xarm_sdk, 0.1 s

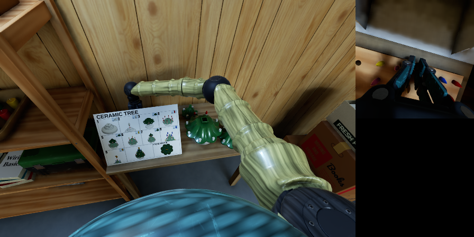R 819 0 51, -24 4 -97, 16 99 0, 11. Base. Head -19 49. Camera 124 -25 847, 62 -21 -76, -32 -95 0
arm.set_servo_cartesian([819.2, -0.4, 51.3, 179.8, -14.2, 170.6])
arm.set_gripper_position(81)
base.move(0.0, 0.0, 0.0)
head.move(-18.8, 49.3)

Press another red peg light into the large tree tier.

arm.set_servo_cartesian([819.3, -0.5, 56.6, 179.8, -14.1, 170.6])
arm.set_gripper_position(0)
head.move(-18.6, 49.3)
